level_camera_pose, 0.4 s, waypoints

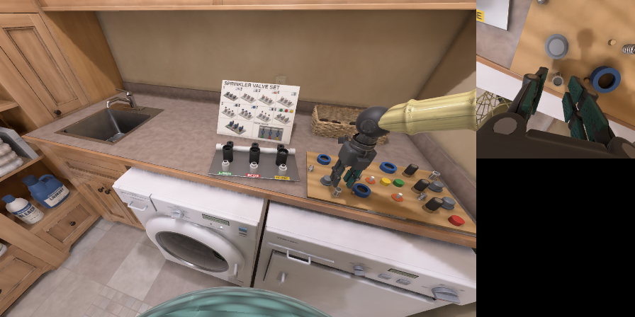R 374 463 430, -1 100 0, 99 1 -11, 36. Base. Camera 558, 0 65 76, 100 0 0
R593616358499600500599501489036 B500500500

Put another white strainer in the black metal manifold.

R594619357500600500599500488036
